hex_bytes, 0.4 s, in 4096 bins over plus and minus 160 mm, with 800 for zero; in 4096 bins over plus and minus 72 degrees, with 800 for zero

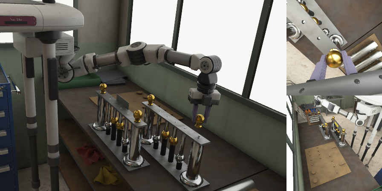R 268 467 1005, -1 100 0, 100 1 9, 36. Base. Camera 1563, 3 36 93, 100 -9 0

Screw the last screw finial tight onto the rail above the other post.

5B38128508057F56BAFFF800800800
